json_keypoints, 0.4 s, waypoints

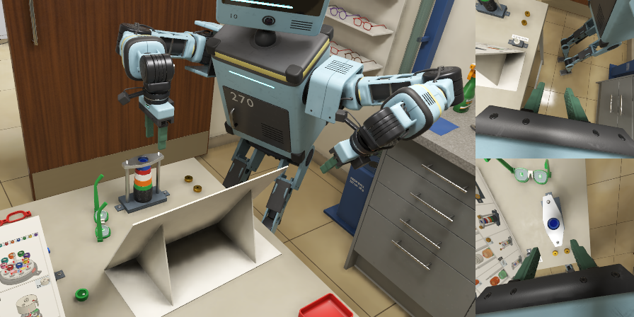R 554 -56 210, -2 0 -100, -35 -94 1, 60. L 370 388 235, -19 -50 -84, -93 36 0, 40. Base. Camera 1400 677 888, -74 -41 -54, -55 83 12
{"right": {"points": [555.8, -55.3, 329.9, 567.8, -18.1, 209.5, 539.5, -93.1, 210.2]}, "left": {"points": [393.2, 448.3, 336.0, 342.1, 399.0, 234.8, 398.0, 377.6, 234.6]}, "base": [0.0, 0.0, 0.000]}

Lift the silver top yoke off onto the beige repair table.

{"right": {"points": [584.3, -72.4, 319.5, 597.4, -35.9, 199.1, 567.5, -110.2, 199.9]}, "left": {"points": [393.4, 448.4, 335.7, 342.1, 399.0, 234.5, 398.1, 377.6, 234.4]}}
